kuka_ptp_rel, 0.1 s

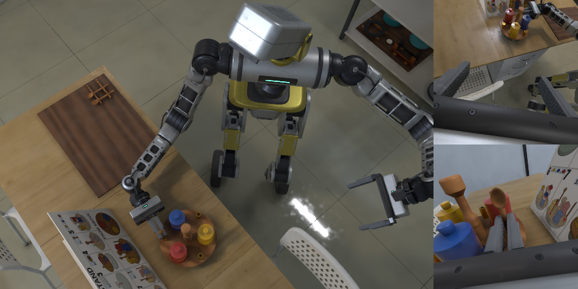R joints 13 17 23 65 -82 68 -94, 539 -322 98, 76 64 -8, 64 -77 -1, 7. L joints 59 60 -31 93 -66 89 -43, 467 248 380, 16 -75 -65, -97 -24 4, 110. Torso joints 432. Base. Camera 864 -127 1511, -43 -3 -90, -10 99 2

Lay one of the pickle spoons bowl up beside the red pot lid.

R: PTP_REL {A1 0.01, A2 -0.04, A3 0.01, A4 -0.02, A5 0.03, A6 0.00, A7 -0.05}
R: GRIP(23.6)
